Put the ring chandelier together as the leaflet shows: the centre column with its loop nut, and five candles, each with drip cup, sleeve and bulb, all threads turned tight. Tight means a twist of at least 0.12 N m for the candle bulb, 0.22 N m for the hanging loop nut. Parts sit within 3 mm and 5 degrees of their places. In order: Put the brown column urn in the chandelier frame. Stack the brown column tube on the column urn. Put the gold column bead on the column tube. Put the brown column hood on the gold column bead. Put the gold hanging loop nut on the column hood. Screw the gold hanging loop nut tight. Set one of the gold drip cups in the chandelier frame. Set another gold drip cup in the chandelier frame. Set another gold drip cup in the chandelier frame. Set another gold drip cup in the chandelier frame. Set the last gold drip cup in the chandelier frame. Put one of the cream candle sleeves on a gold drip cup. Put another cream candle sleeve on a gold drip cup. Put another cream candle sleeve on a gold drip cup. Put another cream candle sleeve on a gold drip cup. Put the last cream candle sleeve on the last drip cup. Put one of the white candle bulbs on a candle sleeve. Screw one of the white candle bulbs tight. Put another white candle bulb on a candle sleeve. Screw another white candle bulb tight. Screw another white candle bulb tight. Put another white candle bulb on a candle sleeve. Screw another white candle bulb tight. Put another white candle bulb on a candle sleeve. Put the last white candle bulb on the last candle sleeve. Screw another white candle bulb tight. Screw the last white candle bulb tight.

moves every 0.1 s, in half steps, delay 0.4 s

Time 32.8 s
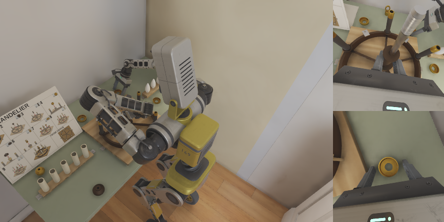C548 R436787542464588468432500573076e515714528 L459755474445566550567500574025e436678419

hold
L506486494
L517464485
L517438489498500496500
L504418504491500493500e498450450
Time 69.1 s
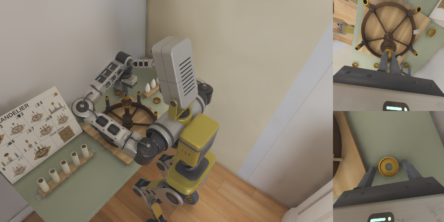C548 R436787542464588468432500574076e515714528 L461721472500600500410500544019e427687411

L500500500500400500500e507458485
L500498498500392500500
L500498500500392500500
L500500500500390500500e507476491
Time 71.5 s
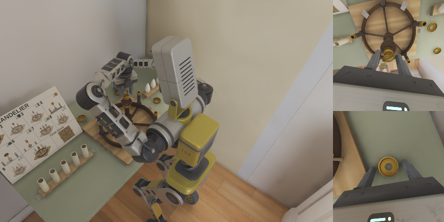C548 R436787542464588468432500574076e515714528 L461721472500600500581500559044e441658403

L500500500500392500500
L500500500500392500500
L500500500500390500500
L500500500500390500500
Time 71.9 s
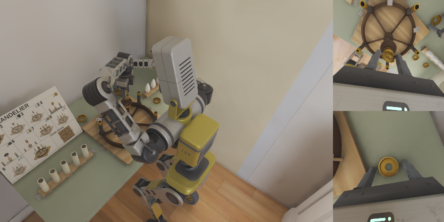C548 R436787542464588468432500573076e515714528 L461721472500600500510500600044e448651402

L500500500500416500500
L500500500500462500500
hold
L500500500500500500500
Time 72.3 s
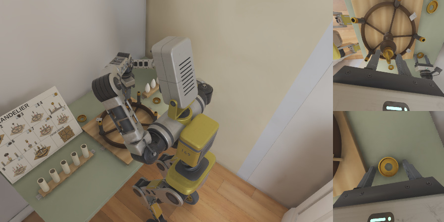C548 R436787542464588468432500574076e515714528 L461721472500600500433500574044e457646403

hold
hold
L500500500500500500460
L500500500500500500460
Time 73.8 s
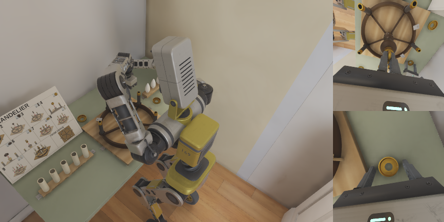C548 R436787542464588468432500574076e515714528 L461721472500600500423500564007e459645403

L498500502500608500500
L498500502500610500500e470528504
L498500502500610500500
L498500502500610500500
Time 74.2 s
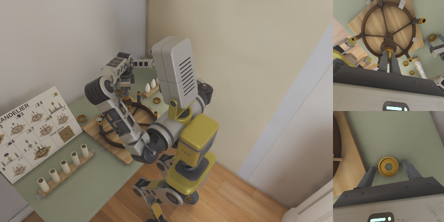C548 R436787542464588468432500574076e515714528 L461721472500600500496500600007e448651402

L498500502500610500500
L498500502500610500500
L498500502500610500500e480526505
L498500502500610500500
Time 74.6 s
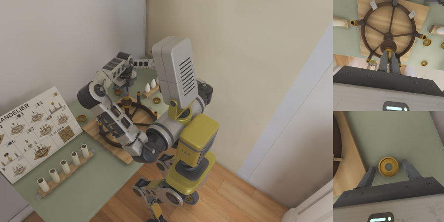C548 R436787542464588468432499574076e515714528 L461721472500600500571500570007e441658403

L500500502500608500500
L500500502500608500500
L500500502500610500500e486526507
L500500502500610500500
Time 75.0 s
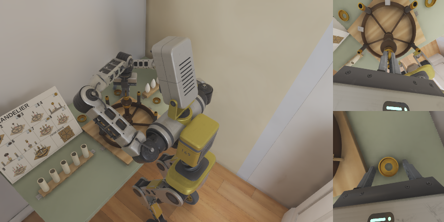C548 R436787542464588468432500574076e515714528 L461721471500600500600500494007e436664404

L500500502500610500500
L500500502500610500500e490522507
L500500502500610500500
L500500502500610500500
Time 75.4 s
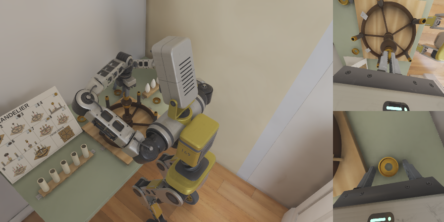C548 R436787542464588468432500574076e515714528 L461721472500600500562500422007e432671406

L500500502500610500500
L500500500500610500500e494520506
L500500500500610500500
L500500500500610500500
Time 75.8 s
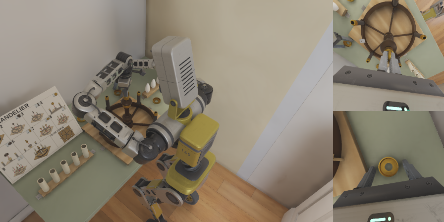C548 R436787542464588468432500574076e515714528 L461721472500600500484500401007e430676407

L500500500500610500500
L500500500500610500500
L500500500500610500500
L498500500500586500500
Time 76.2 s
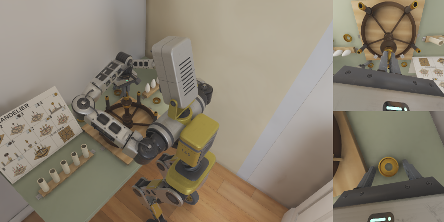C548 R436787542464588468432500574076e515714528 L461721472500600500416500446007e428681409

L498500500500540500500
hold
hold
L498500500500500500537
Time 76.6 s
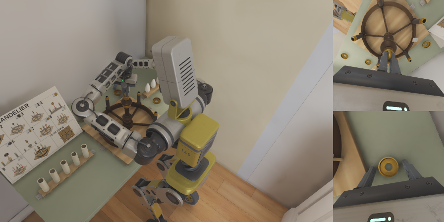C548 R436787542464588468432500574076e515714528 L461722472500600500404500526007e427687411

hold
hold
hold
L502500500500492500500
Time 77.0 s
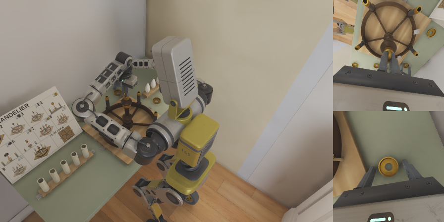C548 R436787542464588468432500574076e515714528 L461722472500600500410500543007e427688412

L502500500500454500500e504482496
L500500500500412500500e507460487
L500500500500394500500
L500500500500390500500
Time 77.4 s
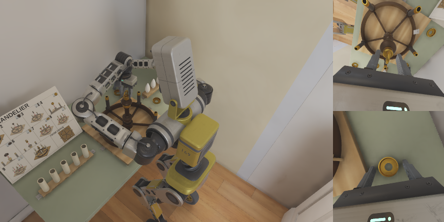C548 R436787542464588468432500574076e515714528 L461722472500600500410500543044e427688411

L500500500500390500500e507474491
L500498500500390500500
L500498500500390500500
L500500500500390500500e509474491
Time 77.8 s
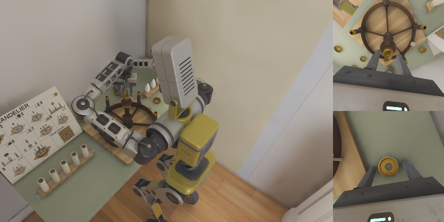C548 R436787542464588468432500574076e515714528 L461722472500600500401500489044e428682409

L500502500500392500500
L500500500500392500500
L500500500500390500500
L500500500502390500500e513470491
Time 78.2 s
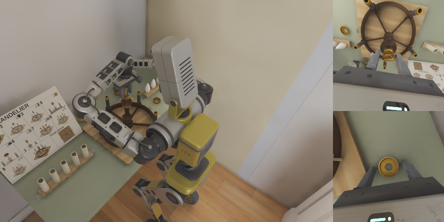C548 R436787542464588468432500573076e515714528 L461721472500600500442500419044e430677408

L500500500502390500500
L500498500500390500500e510482495
L500500500500392500500
L500500500500392500500
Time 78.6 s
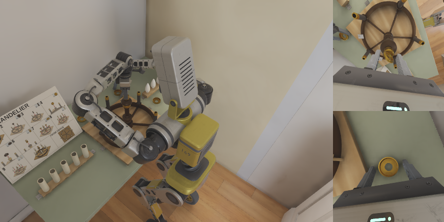C548 R436787542464588468432500574076e515714528 L461722472500600499521499402044e432672406

L502498500500390500500
L500500502500390500500e524468494
L500500500500390500500
L500500500500390500500
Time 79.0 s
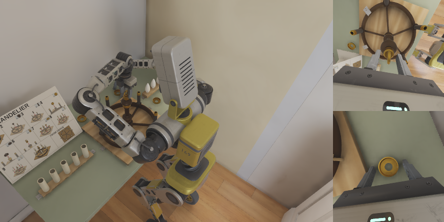C548 R436787542464588468432500574076e515714528 L461722472500600500587500450044e434667405

L500500500500392500500
L500500500500392500500e532468496
L500500500500390500500
L500500500500390500500
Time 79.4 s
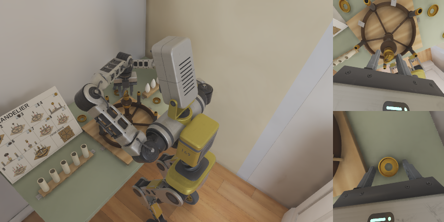C548 R436787542464588468432500573076e515714528 L461722472500600500595500532044e439660403

L500500500498392500500
L500500498498392500500
L500500500500390500500
L500498500500390500500
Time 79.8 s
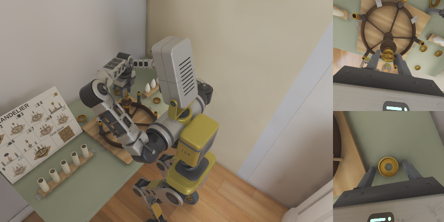C548 R436787542464588468432500573076e515714528 L461722472500600500540500592044e445654402

L500498500500392500500
L500500500500400502500
L500500500500438500500
L500500500500478500500
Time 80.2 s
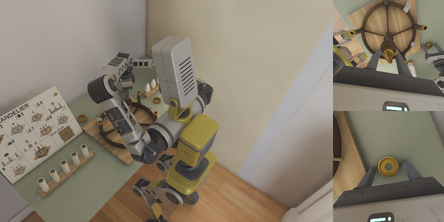C548 R436787542464588468432500574076e515714528 L461722472500600500459500591044e453648402

hold
hold
L500500500500502500460
L500500500500500500460
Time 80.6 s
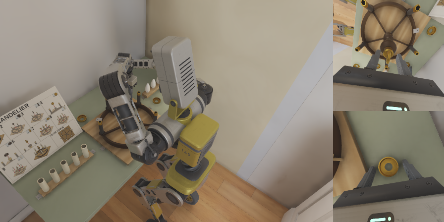C548 R436787542464588468432500574076e515714528 L461721472500600500411500545044e462644403

L500500500500500500471
hold
L498500500500508500500
L498500500500546500500
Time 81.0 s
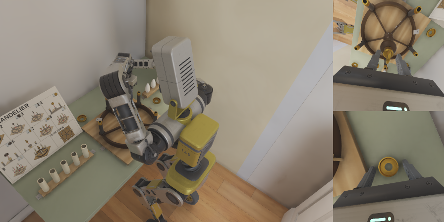C548 R436787542464588468432500574076e515714528 L461721472500600500410500543029e462643403

L498500500500588500500
L498500500500606500500
L498500500500610500500
L498500500500610500500
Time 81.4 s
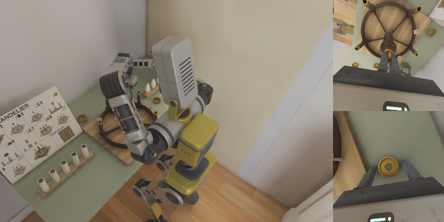C548 R436787542464588468432500574076e515714528 L461721472500600500411500545007e462644403

L498500500500610500500
L498500500500610500500
L498500502500608500500
L498500502500608500500e472526504
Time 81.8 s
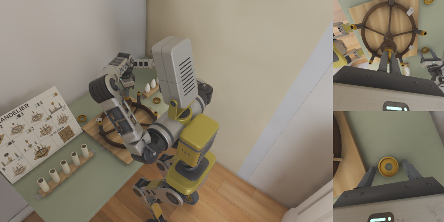C548 R436787542464588468432500574076e515714528 L461722472500600500465500594007e452649402

L498500502500610500500
L498500502500610500500
L498500502500610500500
L498500502500610500500e480528505
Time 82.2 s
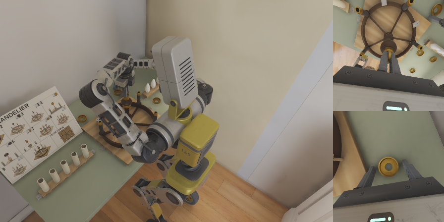C548 R436787542464588468432500574076e515714528 L461722472500600500546500589007e443656403

L498500502500610500500
L498500502500608500500
L500500502500608500500
L500500502500610500500e486526507
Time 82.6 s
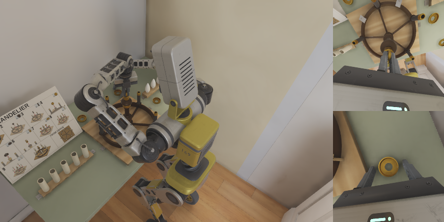C548 R436787542464588468432500574076e515714528 L461722471500600500597500525007e437662404

L500500502500610500500
L500500502500610500500
L500500502500610500500e489524509
L500500502500610500500
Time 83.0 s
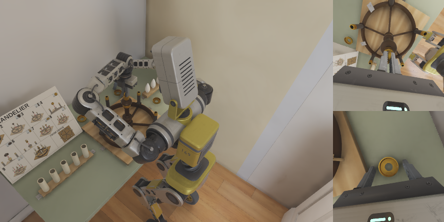C548 R436787542464588468432500574076e515714528 L461722471500600500584500445007e433669405

L500500502500610500500
L500500502500610500500
L500500502500610500500e494520506
L500500500500610500500
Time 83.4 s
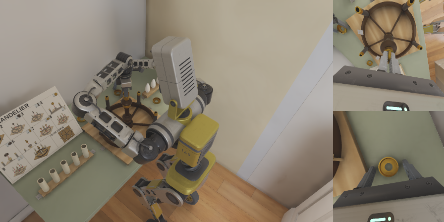C548 R436787542464588468432500574076e515714528 L461722472500600500515500401007e430675407

L500500500500610500500
L500500500500610500500
L500500500500610500500e499516510
L500500500500610500500
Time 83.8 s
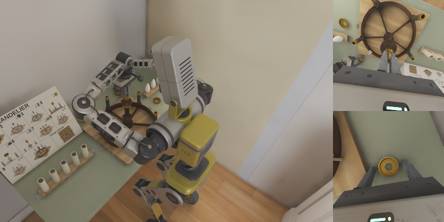C548 R436787542464588468432500574076e515714528 L461722472500600500437500423007e429680408

L498500500500602500500
L498500500500564500500
L498500500500522500500
hold
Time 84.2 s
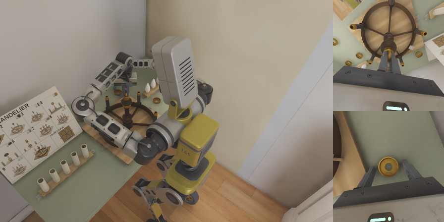C548 R436787542464588468432500574076e515714528 L461722472500600500400500495007e428685410

hold
L498500500500500500537
hold
L498500500500498500500
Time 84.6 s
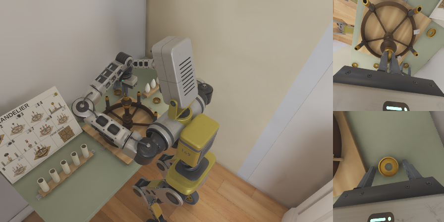C548 R436787542464588468432500574076e515714528 L461722472500600500410500544007e427687411

hold
L502500500500474500500
L502500500500430500500
L500500500500400500500e507464487
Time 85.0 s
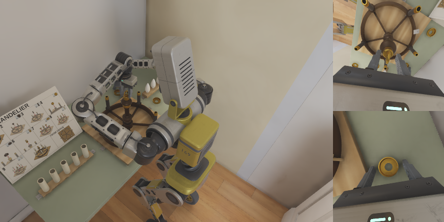C548 R436787542464588468432500574076e515714528 L461722472500600500410500544044e427687411

L500500500500392500500
L500498500500390500500e507468489
L500500500500390500500
L500500500500392500500
